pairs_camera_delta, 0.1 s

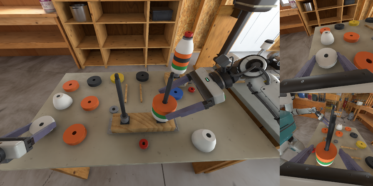R 96 36 409, -83 42 36, -7 -72 69, 110. L -440 147 490, -3 -21 98, 100 -3 2, 89. Base. Head 0 46. Camera 489, 0 -69 -72

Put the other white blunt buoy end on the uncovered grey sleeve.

R: position x=+0 y=+0 z=+0 rotation rx=+0.0 ry=+0.1 rz=+0.0 grip=-1 | L: position x=+0 y=+0 z=+0 grip=-12
